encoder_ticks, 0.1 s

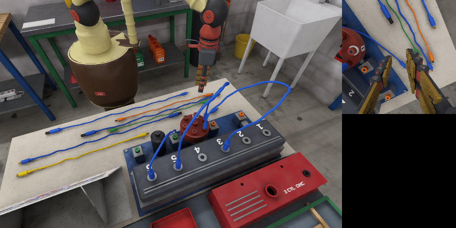R joints -58 17 39 67 -1 59 -26, 373 544 173, -1 -3 -100, -99 11 0, 30. Torso joints 255. Base. Camera 949 444 659, -65 -3 -76, -2 100 -2
1388,2241,2489,2809,2041,2716,1758,30,255,0,0,2048

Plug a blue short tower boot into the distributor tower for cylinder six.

1375,2283,2475,2773,2044,2713,1576,30,255,0,0,2048
